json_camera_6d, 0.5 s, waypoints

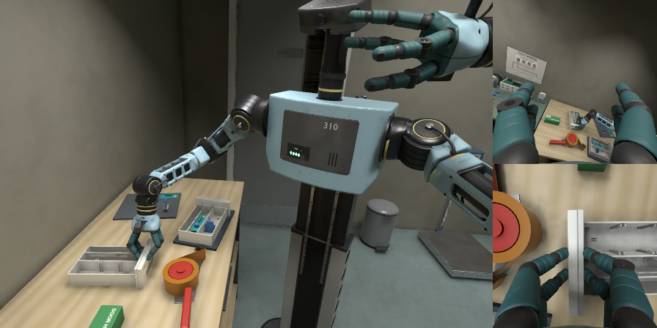R -321 287 887, -6 99 10, -100 -5 -6, 14, tips 18 -14 130, 19 17 130, -19 16 131, -19 -14 131. L 158 -155 366, -100 0 9, 6 -70 71, 112, tips 19 66 131, 19 -66 131, -19 -66 131, -19 66 131. Base. Camera 679, 4 -93 -37
{"right": {"position": [-0.321, 0.287, 0.887], "rotation": [0.050, 0.099, -0.994, -0.997, -0.050, -0.056], "gripper": 0.014, "thumb": [0.018, -0.014, 0.130], "index": [0.019, 0.017, 0.130], "middle": [-0.019, 0.016, 0.131], "ring": [-0.019, -0.014, 0.131]}, "left": {"position": [0.158, -0.155, 0.366], "rotation": [-0.061, -0.715, -0.697, 0.061, -0.699, 0.712], "gripper": 0.112, "thumb": [0.019, 0.066, 0.131], "index": [0.019, -0.066, 0.131], "middle": [-0.019, -0.066, 0.131], "ring": [-0.019, 0.066, 0.131]}, "base": [0.000, 0.000, 0.000]}

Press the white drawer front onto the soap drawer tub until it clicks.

{"right": {"position": [-0.320, 0.296, 0.891], "rotation": [0.050, 0.099, -0.994, -0.997, -0.050, -0.055], "gripper": 0.000, "thumb": [0.019, 0.013, 0.115], "index": [0.019, -0.022, 0.104], "middle": [-0.019, -0.025, 0.103], "ring": [-0.019, 0.026, 0.101]}, "left": {"position": [0.161, -0.155, 0.366], "rotation": [-0.060, -0.715, -0.697, 0.062, -0.699, 0.712], "gripper": 0.112, "thumb": [0.019, 0.066, 0.131], "index": [0.019, -0.066, 0.131], "middle": [-0.019, -0.066, 0.131], "ring": [-0.019, 0.066, 0.131]}, "base": [0.001, 0.000, 0.001]}
